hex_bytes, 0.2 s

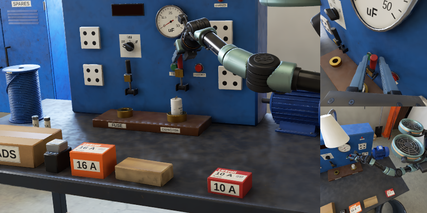R 52 305 1707, -22 50 84, 96 -6 28, 28. Camera 541, -1 27 96, 100 5 0

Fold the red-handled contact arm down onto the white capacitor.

8087FE7F78017F47EDF5A
